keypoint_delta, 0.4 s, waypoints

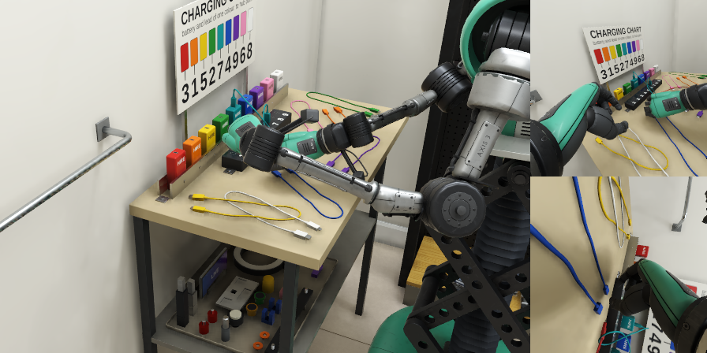R 59 714 1300, -41 61 67, -85 0 -52, 13, tips 15 28 124, 15 67 126, 6 44 74, -10 40 66, -21 39 59. L 11 581 1122, 20 79 59, 53 42 -74, 14, tips 15 -26 125, 15 -67 125, 6 -44 75, -10 -40 66, -22 -39 59. Base. Camera 744, 2 50 87, 100 -4 0

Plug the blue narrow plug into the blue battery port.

R500526499503498504495497499t501500500i501501501m500500500r500500499l500500499 L500500500503502497498498503t500501499i500500500m500500500r500499500l500500500 B500500500
